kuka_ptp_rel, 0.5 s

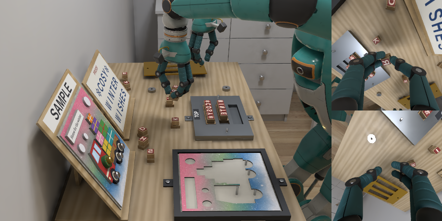R joints 114 68 -70 121 104 -92 48, 420 -141 953, 1 1 -100, 86 51 1, 21, tips 0 -19 145, 12 18 146, -12 18 147. L joints 134 43 -101 82 -66 76 12, 557 39 939, 4 0 -100, 65 -76 3, 12, tips 0 15 145, 12 -11 145, -12 -16 147. Torso joints 398. Base. Camera 759 965 1408, -17 -86 -49, -98 20 -1

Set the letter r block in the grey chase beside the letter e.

R: PTP_REL {A1 0.05, A2 0.09, A3 0.08, A4 -0.04, A5 0.06, A6 -0.06, A7 -0.10}
R: GRIP(20.8)
L: PTP_REL {A1 7.53, A2 20.52, A3 -5.96, A4 38.04, A5 -11.37, A6 -10.06, A7 33.74}
L: GRIP(0.0)
L: SET_thumb({thumb_x 0.0, thumb_y -0.8, thumb_z -0.3})
L: SET_index({index_x 0.0, index_y 0.0, index_z 0.9})
L: SET_middle({middle_x 0.0, middle_y -1.5, middle_z 0.9})
